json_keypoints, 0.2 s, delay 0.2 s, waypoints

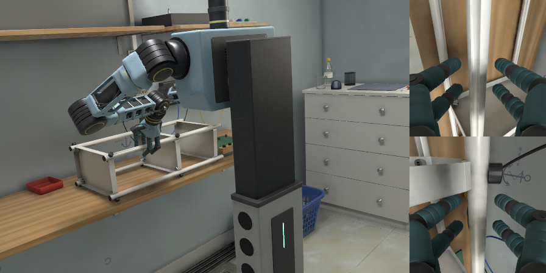R 722 -118 970, 64 4 -77, 76 5 64, 38, tips 19 -27 131, 19 27 131, -19 27 131, -19 -27 131. L 444 79 969, 52 3 -85, 85 5 52, 38, tips 19 27 131, 19 -27 131, -19 -27 131, -19 27 131. Base. Camera -832 850 1346, 74 -63 -23, -66 -75 -8
{"right": {"points": [645.2, -122.7, 1061.4, 700.2, -119.4, 950.9, 744.5, -116.7, 988.2], "thumb": [18.6, -27.1, 131.3], "index": [18.6, 27.2, 131.2], "middle": [-18.6, 27.2, 131.2], "ring": [-18.6, -27.2, 131.2]}, "left": {"points": [381.4, 75.2, 1071.2, 468.8, 80.5, 984.2, 419.5, 77.5, 953.8], "thumb": [18.5, 27.1, 131.2], "index": [18.6, -27.1, 131.2], "middle": [-18.6, -27.3, 131.3], "ring": [-18.6, 27.4, 131.3]}, "base": [0.0, 0.0, 0.000]}

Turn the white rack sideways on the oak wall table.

{"right": {"points": [651.9, -122.5, 1053.0, 707.5, -119.1, 942.9, 751.3, -116.5, 980.0], "thumb": [18.6, -26.8, 131.2], "index": [18.6, 26.6, 131.4], "middle": [-18.6, 26.6, 131.4], "ring": [-18.6, -26.6, 131.4]}, "left": {"points": [386.4, 76.2, 1061.5, 474.0, 81.3, 974.6, 424.6, 78.5, 944.1], "index": [18.6, -27.4, 131.1], "middle": [-18.6, -27.5, 131.1], "ring": [-18.6, 27.4, 131.2]}, "base": [-0.2, 0.3, 0.000]}
